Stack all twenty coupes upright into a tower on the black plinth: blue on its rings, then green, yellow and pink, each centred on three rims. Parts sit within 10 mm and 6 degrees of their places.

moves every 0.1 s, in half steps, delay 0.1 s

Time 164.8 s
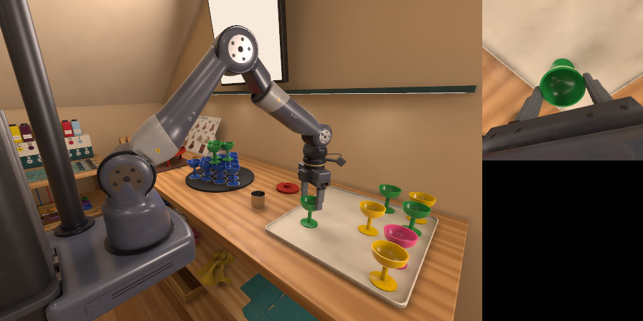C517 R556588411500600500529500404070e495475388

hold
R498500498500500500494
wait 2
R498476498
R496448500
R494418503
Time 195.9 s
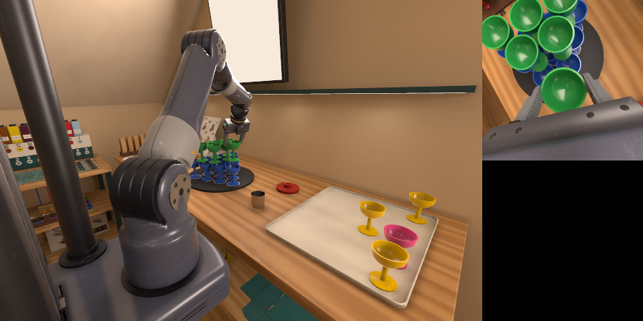C517 R486557501480588542590500544070e476472400

R476504514
hold
hold
hold
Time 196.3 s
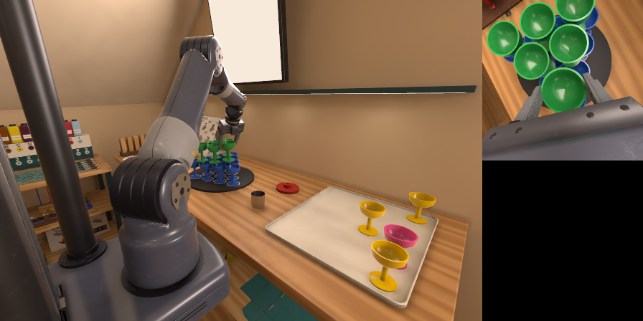C517 R482558504478588541589500546070e474475403

hold
hold
R502498496
R503498494
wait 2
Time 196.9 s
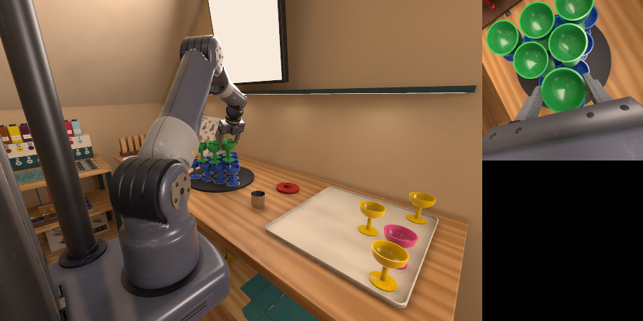C517 R482558504478588542589500546070e474475403

hold
R496508502
R491518507
R491522507
R496518502502500500500
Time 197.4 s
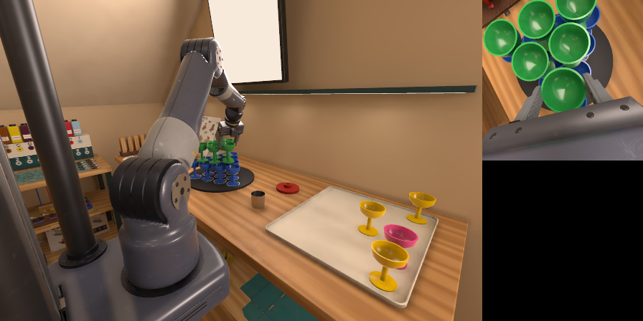C517 R481561505478588541589500546070e474476404

R498512498
R500506498500500500514
hold
hold
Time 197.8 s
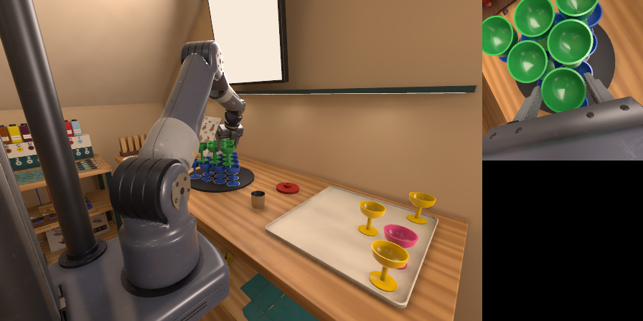C517 R481564506478588542589500546078e474477405

R500498496
hold
hold
R503474494
R509452487500502500500
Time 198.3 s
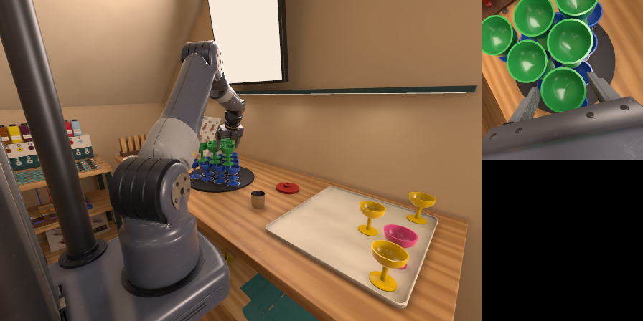C517 R481563506478588541589500546084e474477406

R536452463502504500500
R562468442502506502503
R578484429502508502500
R582500426502508500500
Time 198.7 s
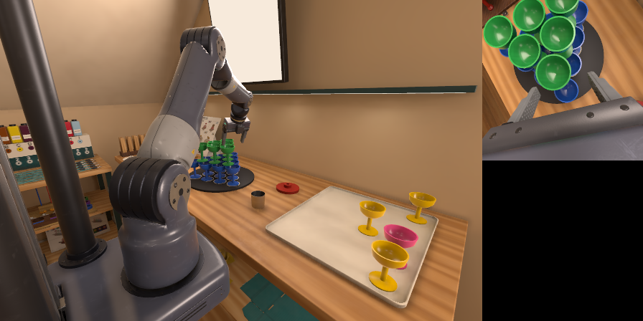C517 R490555497479588543590500543087e476471398

R580510428502510500500
R580514428500512500500
R582516426500512500500
R582518428502512500500
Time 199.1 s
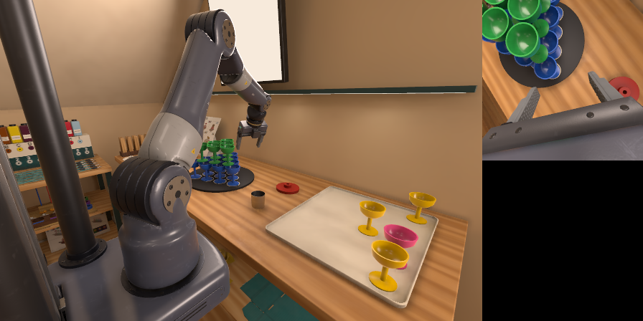C517 R508557481483587546594500535087e482466389

R580518428504512500500
R580518428502514500500
R580518428502514500500
R580518428502514500500
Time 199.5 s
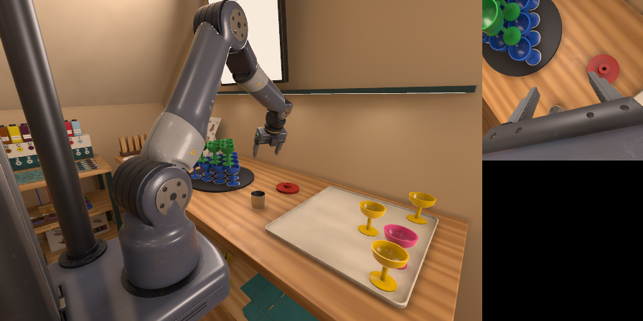C517 R528562464487586550597500525087e491464380

R582516428502514500500
R580516428502514500500
R580518428502516500500
R582518428502516500500
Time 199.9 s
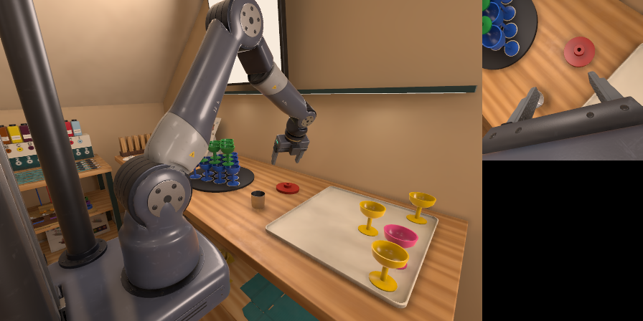C517 R544566450492585552599500515087e496464376

R580518430504514500500
R580518428504514500500
R582518428502514500500
R580518430502514500500
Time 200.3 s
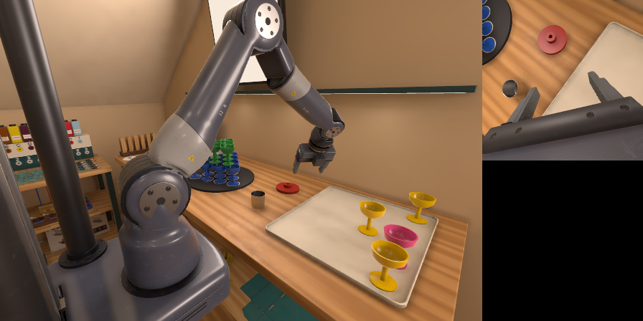C517 R562570435497583555600501504087e505467370

R582518428502514498500
R580518428502512498500
R582516428502512500500
R582516428502510500500
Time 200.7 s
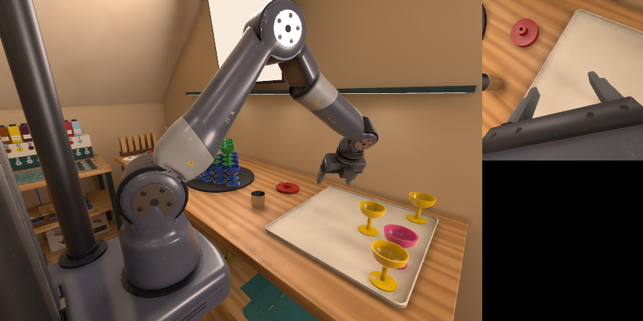C517 R580574419503582557600500495087e515472363

R578518429500510498500
R575518431500510498500
R562514444
R542508460500504500500
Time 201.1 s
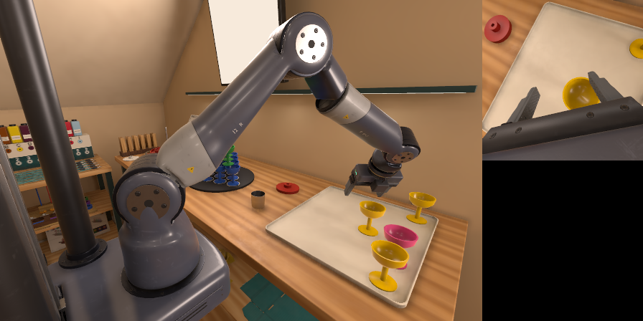C517 R597578404507582557599500488087e525479356

R520502480
R505500492
hold
hold
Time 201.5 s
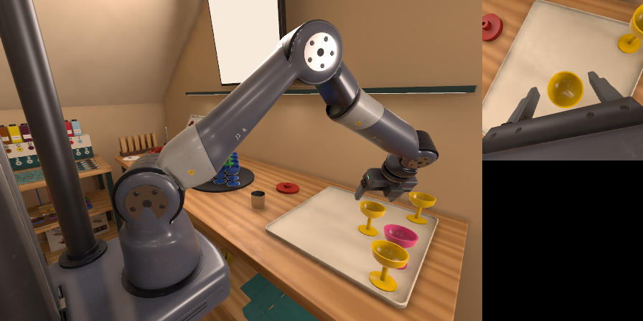C517 R601579400507582557599500487087e528482354

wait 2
R498498502
hold
R496498502
hold
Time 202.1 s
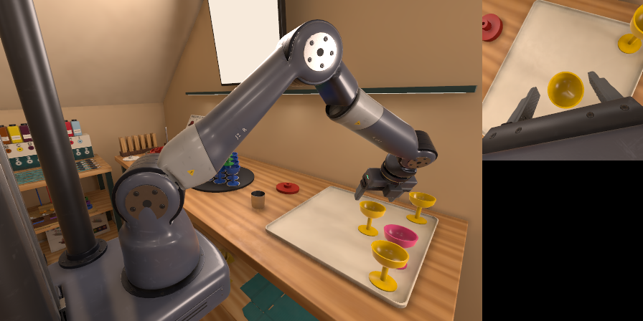C517 R601579401507582557599500487087e528482354

R498498500
hold
R498508500
R498524500
R500534502502500498500
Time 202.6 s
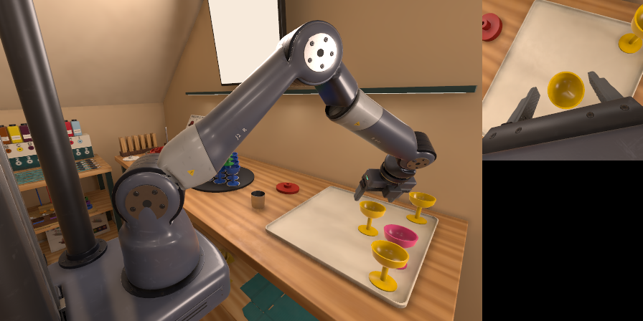C517 R601580401507582557599500487087e528483354

R500534502
R498526500500500500497
R498514498
R498504498
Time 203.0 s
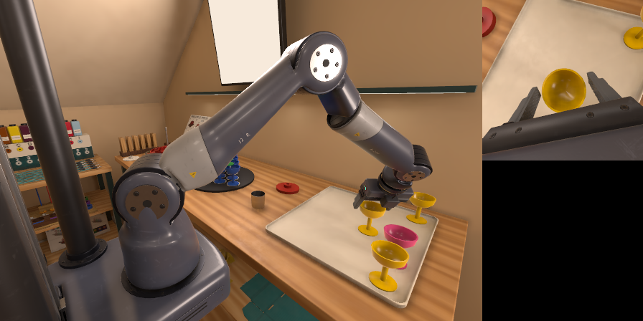C517 R601587401507582557599500487084e531486355

hold
hold
R498498500500500500481
hold
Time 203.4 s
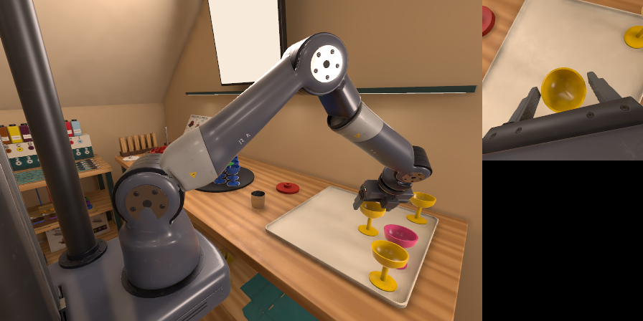C517 R601588401508582557599500487076e531487355

R498500500
hold
hold
R498500500500500500494
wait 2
R498478500
R496454502
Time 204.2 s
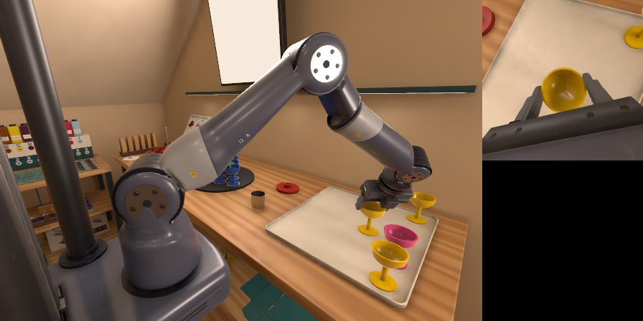C517 R601588401507582557599500487070e531487355

R485426513
R470414523
R452418537
R439432548
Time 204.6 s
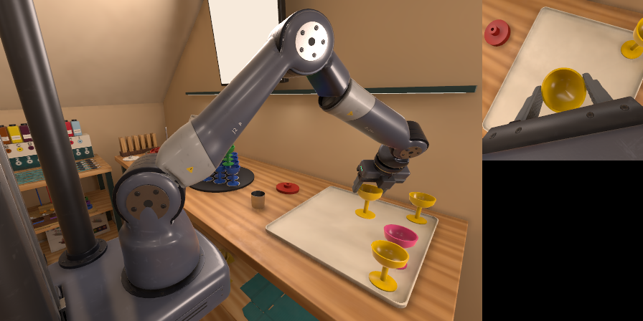C517 R597572405508582557599500486070e524478355

R430446557
R423456563
R421466564
R421472564
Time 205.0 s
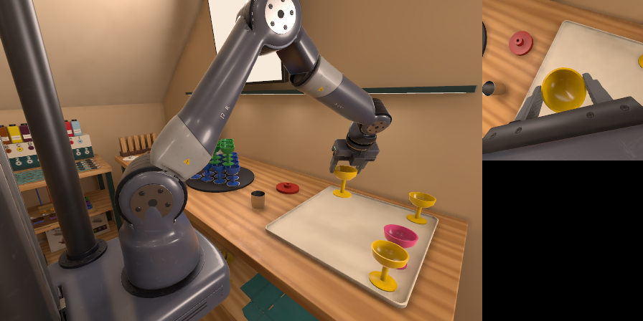C517 R579560420508582557599500487070e508466360

R421476564
R419478566
R419478566
R421478566
